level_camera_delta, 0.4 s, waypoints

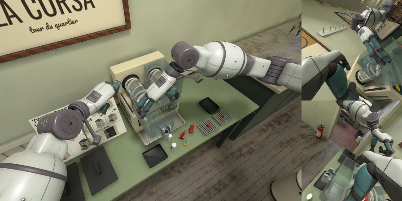R 17 529 417, -4 100 3, -87 -2 -49, 119, tips 22 -20 148, 30 139 149, 6 135 153. L -175 466 421, 1 79 61, -50 53 -68, 28, tips 24 -24 133, 25 -92 135, 8 -54 92. Base. Camera 869, -2 75 66, 100 2 0

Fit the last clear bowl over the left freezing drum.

R475498544501500501500t499525505i499476507m500489502 L500500500500500500501t500500500i500500500m500500500 B500500500
